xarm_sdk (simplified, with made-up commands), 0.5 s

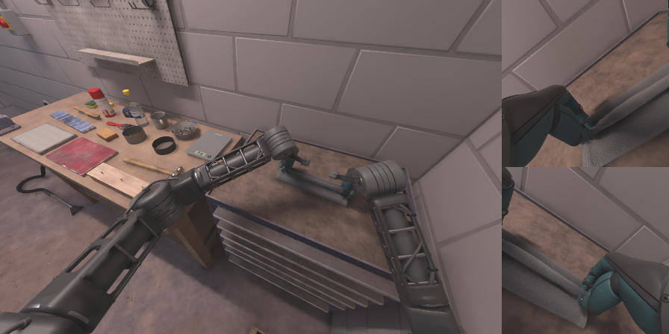R 666 -124 115, 2 0 -100, 99 -11 2, 1, tips 17 42 122, 21 59 125, 4 57 125, -13 54 122. L 696 82 114, 1 0 -100, -100 10 -1, 0, tips 15 -37 125, 21 -54 126, 3 -51 126, -12 -47 121. Base. Head 24 47. Camera 233 32 594, 62 28 -73, 41 -91 0
right.set_servo_cartesian([665.9, -123.6, 115.0, 179.0, -0.2, 83.9])
right.set_gripper_position(11)
right.move_thumb(17.0, 41.8, 122.3)
right.move_index(20.7, 59.1, 125.0)
right.move_middle(3.8, 57.0, 124.5)
right.move_ring(-12.6, 53.9, 121.6)
left.set_servo_cartesian([695.7, 81.6, 114.0, -179.1, 0.0, -95.6])
left.set_gripper_position(1)
left.move_thumb(14.9, -37.5, 125.2)
left.move_index(21.0, -53.7, 126.5)
left.move_middle(3.0, -51.4, 126.3)
left.move_ring(-12.1, -46.9, 121.4)
base.move(0.0, 0.0, 0.0)
head.move(24.0, 46.9)

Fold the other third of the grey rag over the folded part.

right.set_servo_cartesian([653.2, -122.1, 115.0, 179.0, -0.3, 83.9])
right.set_gripper_position(310)
right.move_thumb(15.1, 20.8, 124.3)
right.move_index(21.0, 72.2, 125.2)
right.move_middle(3.7, 72.1, 125.2)
right.move_ring(-12.6, 69.2, 121.4)
left.set_servo_cartesian([682.6, 83.1, 113.9, -179.2, 0.0, -95.6])
left.set_gripper_position(501)
left.move_thumb(15.1, -8.6, 124.5)
left.move_index(21.0, -83.8, 125.6)
left.move_middle(4.4, -79.2, 125.8)
left.move_ring(-12.7, -79.9, 122.5)
base.move(0.0, 0.2, 0.0)
head.move(23.9, 47.0)
